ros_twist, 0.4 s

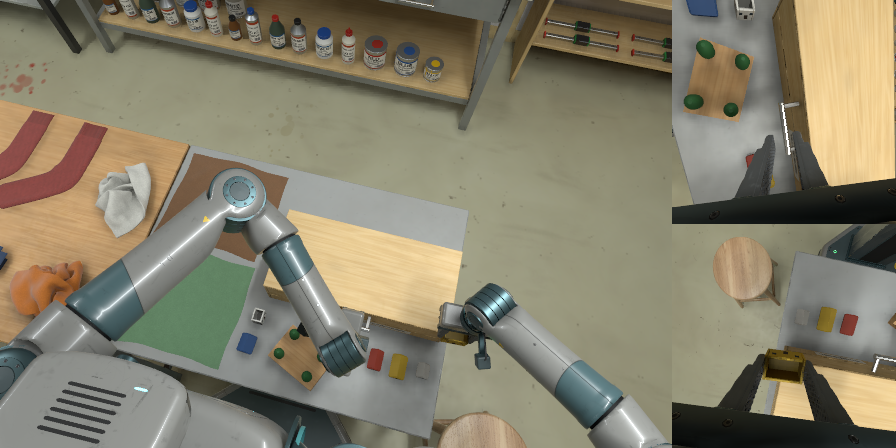R 403 -422 176, 1 1 -100, -5 100 1, 55. L 356 -185 142, 34 1 -94, 94 1 34, 28. Base. Camera 137 -209 1265, 39 10 -92, 26 -97 0

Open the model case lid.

right_twist: {linear: {x: -0.031, y: -0.021, z: 0.001}, angular: {x: 0.00, y: 0.00, z: -0.05}}
right_gripper: {position: 0.050}
left_twist: {linear: {x: 0.007, y: -0.001, z: -0.015}, angular: {x: 0.00, y: 0.00, z: 0.00}}
left_gripper: {position: 0.028}
cmd_vel: {linear: {x: 0.000, y: 0.000}, angular: {z: 0.000}}
